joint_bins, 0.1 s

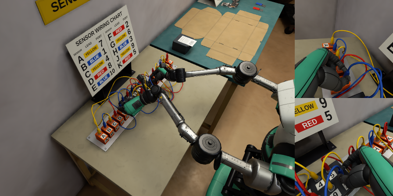R joints 115 7 -101 49 -124 61 -53, 820 -30 930, 54 41 -73, 57 -82 -4, 2, tips 14 35 124, 16 58 126, 7 45 63, -10 43 56, -22 42 51. L joints 113 15 -96 45 43 -76 140, 835 229 951, 73 -5 -69, -5 -100 2, 2, tips 15 -35 124, 16 -59 125, 7 -45 62, -10 -43 55, -22 -42 50. Torso joints 131. Base. Camera 385 690 1805, 34 -53 -78, -83 -55 2

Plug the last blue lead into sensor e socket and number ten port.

127 127 128 127 128 128 128 1 128 128 128 128 128 128 128 128 128 128 128 128 128 128 128 127 128 128 127 128 129 128 0 128 128 128 128 128 128 128 128 128 128 128 128 128 128 128 128 128 128 128
